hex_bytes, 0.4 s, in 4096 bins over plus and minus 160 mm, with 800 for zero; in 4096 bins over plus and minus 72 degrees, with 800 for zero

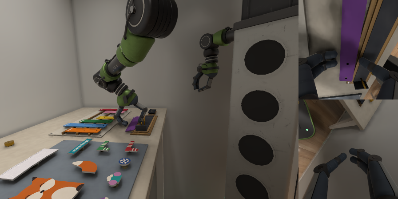R 265 85 815, -31 85 43, -49 -53 69, 6, tips 0 -13 146, 12 11 147, -12 11 147. L -77 215 634, 18 98 -3, 98 -18 -5, 47, tips 0 32 130, 12 -32 131, -12 -31 131. Base. Camera 218, -1 17 99, 100 3 0

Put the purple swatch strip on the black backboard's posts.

800800800800800800F3D8008008008008008008008008007FF804818800800800AF08007BC7FD800834801800846802800800800
